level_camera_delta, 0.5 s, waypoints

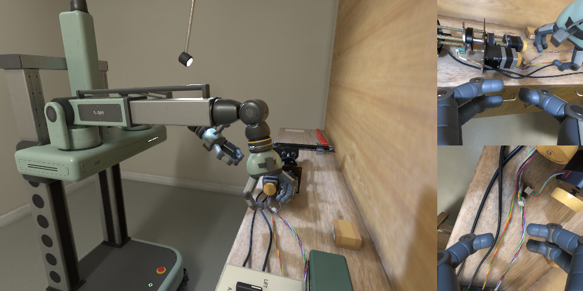R 136 319 561, 20 97 -15, 95 -15 28, 40, tips 0 -29 130, 12 28 130, -12 28 130. L 61 266 738, 68 57 -46, -45 -18 -88, 18, tips 0 19 129, 12 -16 130, -12 -16 130. Camera 1224, 0 27 96, 100 0 0

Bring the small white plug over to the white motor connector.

R502502500505530503501t500500500i500500500m500500500 L480500490493506494502t500500501i500498501m500498501
